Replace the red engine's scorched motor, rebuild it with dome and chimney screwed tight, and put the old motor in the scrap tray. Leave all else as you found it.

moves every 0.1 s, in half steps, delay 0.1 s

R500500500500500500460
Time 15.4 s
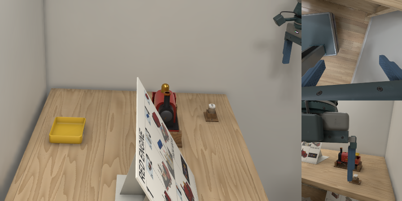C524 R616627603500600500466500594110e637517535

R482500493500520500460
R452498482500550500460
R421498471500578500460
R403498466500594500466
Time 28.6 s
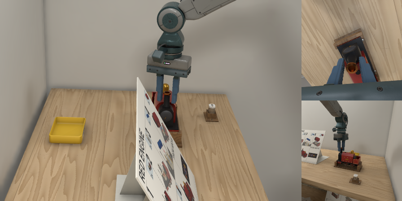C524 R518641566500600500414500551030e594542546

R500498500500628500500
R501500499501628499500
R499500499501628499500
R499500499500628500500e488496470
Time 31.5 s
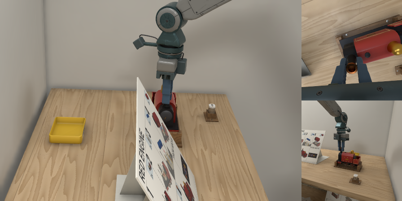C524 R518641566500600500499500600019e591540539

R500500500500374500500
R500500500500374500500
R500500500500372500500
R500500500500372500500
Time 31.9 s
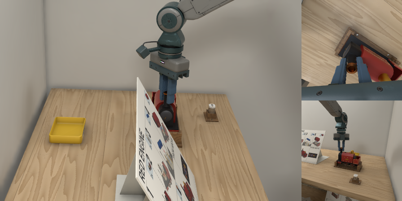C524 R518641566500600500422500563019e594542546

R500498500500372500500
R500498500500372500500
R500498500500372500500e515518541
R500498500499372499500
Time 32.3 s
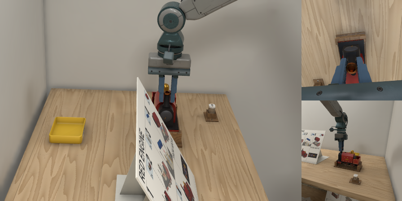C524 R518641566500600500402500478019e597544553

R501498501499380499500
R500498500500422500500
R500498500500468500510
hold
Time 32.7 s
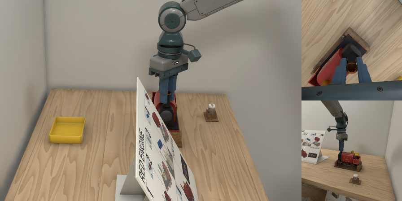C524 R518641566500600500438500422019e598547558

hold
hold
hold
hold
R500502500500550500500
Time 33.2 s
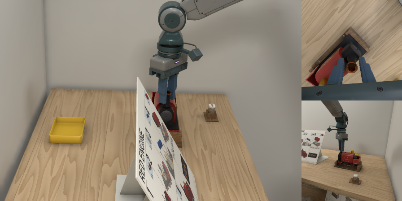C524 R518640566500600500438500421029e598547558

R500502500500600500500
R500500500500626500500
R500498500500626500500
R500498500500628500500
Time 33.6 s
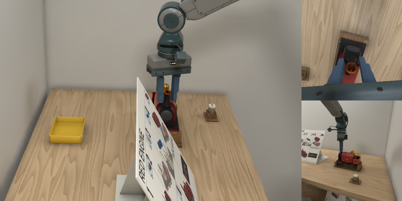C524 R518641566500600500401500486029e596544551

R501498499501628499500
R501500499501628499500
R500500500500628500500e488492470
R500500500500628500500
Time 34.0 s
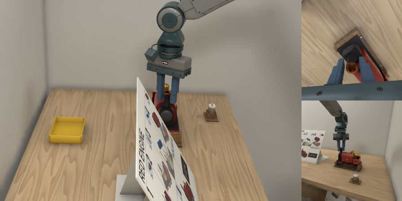C524 R518640566500600500427500569029e593541544

R500500500500628500500
R499500499500626500500
R499500499500628500500
R500500500500628500500
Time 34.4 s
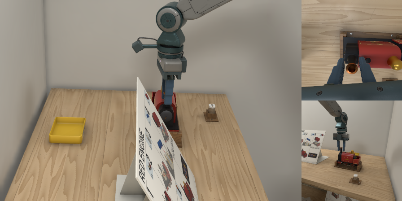C524 R518641566500600500508500600029e590540537

R500500500501628499500
R501500499501628499500
R501500499500628500500e488500473
R500500500500628500500
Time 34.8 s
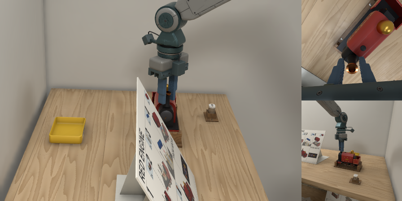C524 R518641565500600500583500556029e587540530

R501500501500626500500
R500500500500626500500
R500500500500620500500
R500500500500578500500
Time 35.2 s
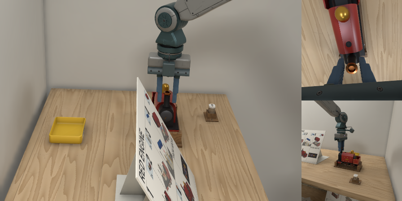C524 R518640566500600500596500472029e584541524

R499500499500532500481
hold
hold
hold
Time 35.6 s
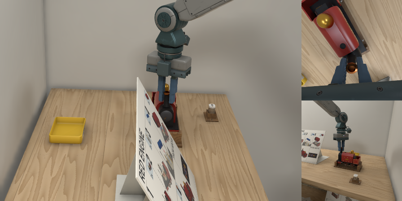C524 R518641566500600500591500459020e583541523

R500500500501492501500
R500500500500450500500
R500500500500404500500
R500500500500378500500
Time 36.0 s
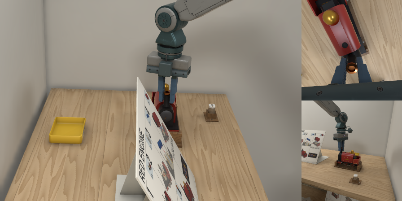C524 R518641566500600500600500490020e584541525

R500500500500374500500
R500498500500372500500
R500498500500372500500
R500498500499372499500
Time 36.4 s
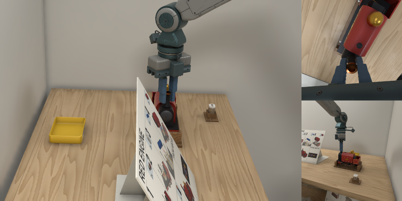C524 R518641566500600500570500571020e588540532

R500498500499372499500e518502541
R499498501500372500500
R499498501499372501500
R500498500500372500500
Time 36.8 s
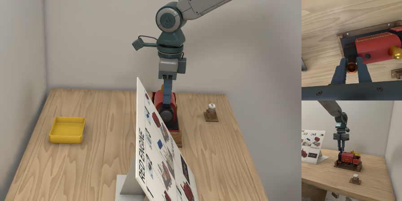C524 R518641566500600500489500599020e591540539

R500498500500372500500
R500498500500372500500
R500498500500372500500
R500498500500372500500
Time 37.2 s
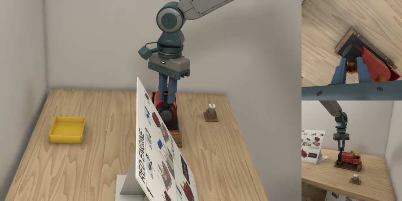C524 R518641566500600501415500553020e594542546

R500498500500372500500
R500498500499372499500e518516541
R500498500499372499500
R501498499499374499500
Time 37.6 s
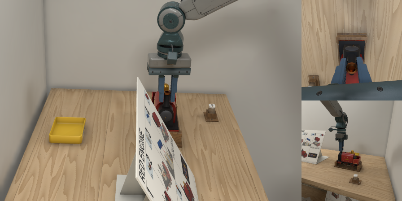C524 R518640566500600500406500467020e596545553

R500498500500382500500
R500498500500422500500
R501500501500466500500
R501496499
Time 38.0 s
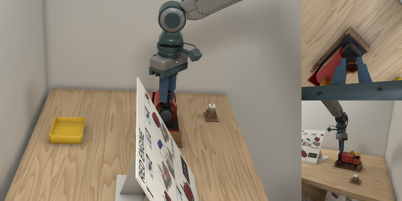C524 R518640566500600500438500421020e598547557

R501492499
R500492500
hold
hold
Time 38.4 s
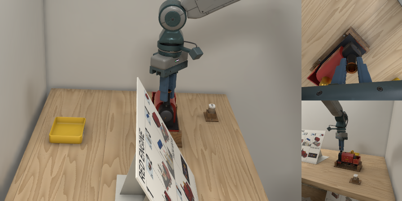C524 R518639566500600501438500421020e598546557

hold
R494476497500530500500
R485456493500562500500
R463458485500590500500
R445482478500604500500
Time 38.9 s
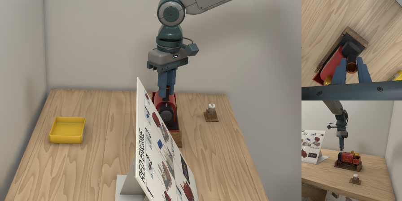C524 R516633565500600500419500441020e596544553

R437506475500610500500
R438520474500612500500
R444530477500614500500e444540468
R444540479500614500500e445544470
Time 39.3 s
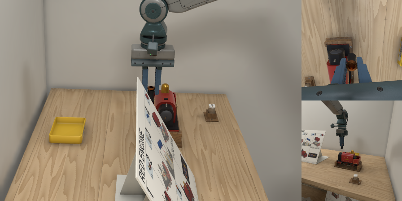C524 R504635560500600500401500514019e584551545

R449548482501614501500e448544470
R454552481501614501500e451544467
R462556484501616501500e457544470
R468560487500614500500
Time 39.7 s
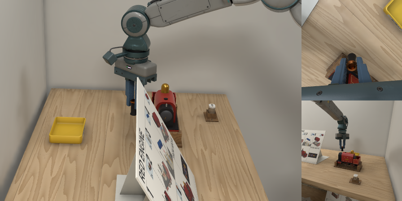C524 R494645556500600500441500581019e574560538

R476566490500614500500
R480568491500612500500
R487564496500606500500
R492556497500592500500
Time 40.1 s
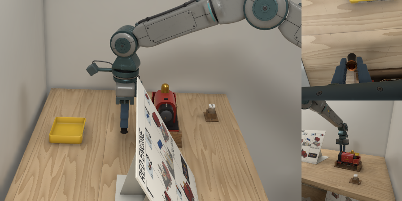C524 R489658554500600500516500599019e568569533

R497536500501558501500
hold
hold
hold
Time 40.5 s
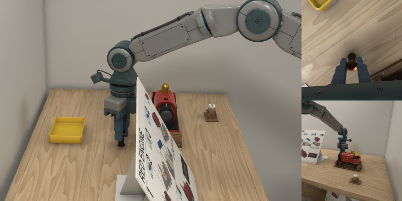C524 R488664554500600500548500588019e566571532

hold
R501508499
R501514499
R500514500
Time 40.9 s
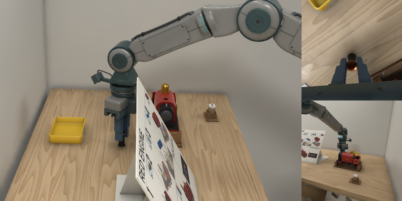C524 R488666554500600500548500588019e566572532

hold
hold
R500500500
hold
hold
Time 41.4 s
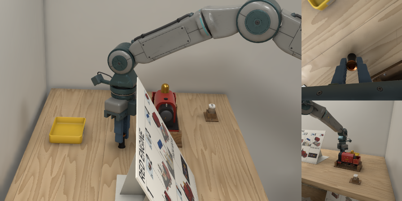C524 R488666554500600500548500588019e566572532

hold
R500500500500500500512
hold
hold
hold
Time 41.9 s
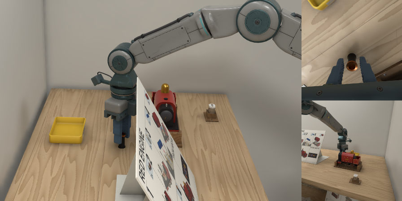C524 R488666554500600500548500588031e566572532

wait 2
R500476500
R501452501500506500504
R506432506500538500500
R513430513499574499500
R521430524500600500500
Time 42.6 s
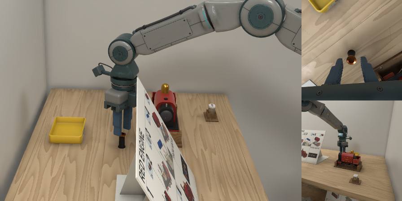C524 R489656555500600500562500579035e568565530

R531434537500612500500
R542442546500616500500
R545450551500616500500
R547456554500616500500
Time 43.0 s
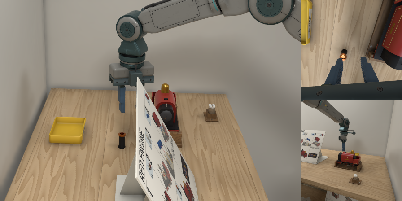C524 R496643563500600500599500513035e573556529

R549460556500618500500
R550464557500618500500
R552468559499618499500
R553472560500618500500
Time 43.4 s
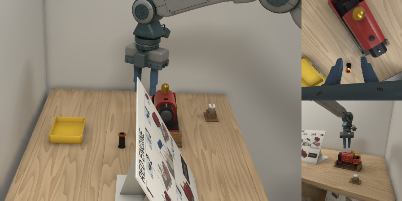C524 R505636574499600500577500436035e577550528

R553478560501616499500
R549486556501608499500
R540494547500592500500e507496510
R526500530500558500500
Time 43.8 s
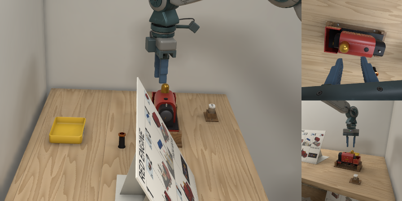C524 R516632586500600500509500400035e579548529

hold
hold
hold
hold
